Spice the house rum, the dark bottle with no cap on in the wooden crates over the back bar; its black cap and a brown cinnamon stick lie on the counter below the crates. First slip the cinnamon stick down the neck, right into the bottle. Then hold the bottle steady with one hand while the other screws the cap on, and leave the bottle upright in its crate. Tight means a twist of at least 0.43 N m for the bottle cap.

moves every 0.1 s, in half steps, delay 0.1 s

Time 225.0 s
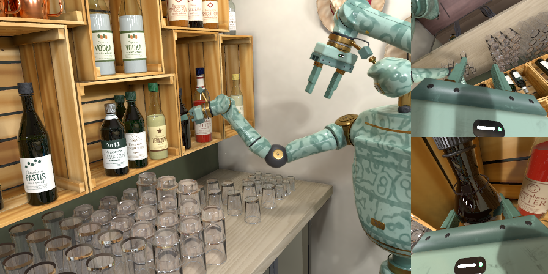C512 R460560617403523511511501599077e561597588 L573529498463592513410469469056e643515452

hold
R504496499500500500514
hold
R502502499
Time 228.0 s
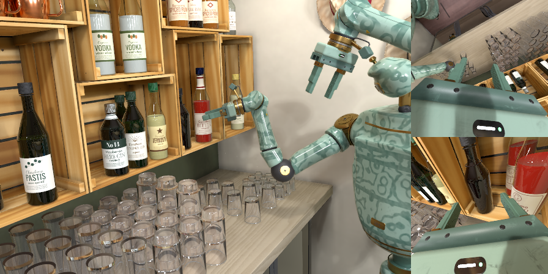C512 R492558613403523511511501599091e567612587 L574529498463592513410469469056e643515452

done
